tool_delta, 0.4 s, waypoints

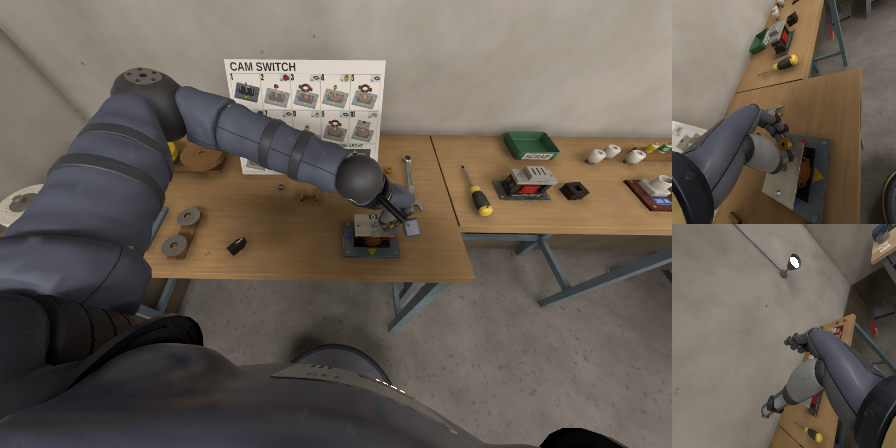R 504 71 121, -20 4 98, 98 0 20, 96, tips 15 -12 123, 21 106 124, 4 106 125, -13 107 122, -28 104 102. L 126 456 307, -1 100 0, -80 -1 -60, 12, tips 17 -35 123, 23 -61 124, 5 -63 125, -10 -40 60, -21 -39 55. Head 14 56. Camera 1398, 0 83 56, 100 0 0

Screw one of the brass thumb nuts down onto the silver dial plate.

R500500499500500500500 L498501499500500569488t499479491i498509496m500513495r500499496l500499497 E499500
